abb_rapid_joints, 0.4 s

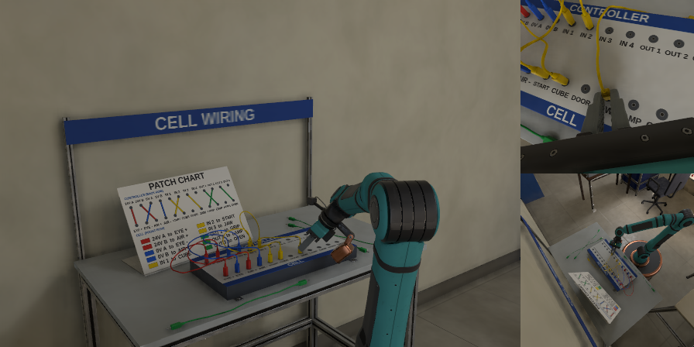R joints 34 -23 133 42 57 98, 471 -125 70, 56 30 -77, 47 -88 0, 11. Camera -681 878 694, 79 -57 -24, -59 -81 -2
MoveAbsJ [34.0,-22.8,132.6,42.2,57.3,98.2], vmax, fine, tool0;
g_MoveTo 10.8;

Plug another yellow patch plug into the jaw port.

MoveAbsJ [34.0,-22.8,132.5,42.1,57.3,98.3], vmax, fine, tool0;
g_MoveTo 22.8;
